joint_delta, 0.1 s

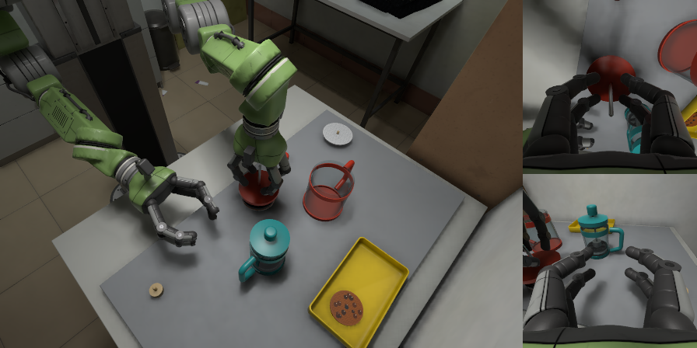R joints 0 -62 86 72 39 -26 64, 579 -150 85, 95 20 -24, 20 -98 -1, 45, tips 18 -31 147, 18 31 146, -18 31 146, -18 -32 146. L joints -21 26 65 21 58 -146 -82, 583 0 88, 0 0 -100, 95 30 0, 28, tips 18 22 147, 18 -22 147, -18 -22 146, -18 22 146. Torso joints 686. Base. Camera 825 -265 600, -39 44 -81, 71 70 4

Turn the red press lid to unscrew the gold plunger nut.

R500500500500500500500501i500500500m500500500r500500500 L500497496505497504497499t500500500i500501500m500500500r500499500 B500500500
